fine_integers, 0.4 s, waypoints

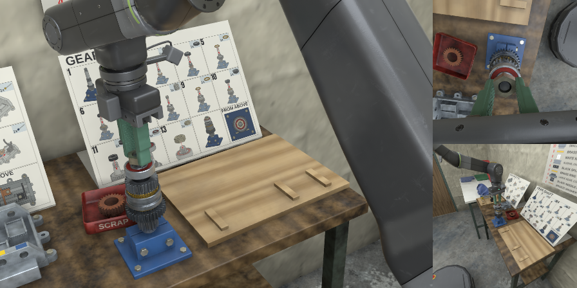R 677 86 208, 0 0 -100, -98 -19 0, 29. Camera 4 316 614, 76 -42 -50, -52 -85 -6
67713,8631,20813,24227,-19967,-16,2912

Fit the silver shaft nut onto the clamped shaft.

67688,8617,20400,23241,-21104,-9,0
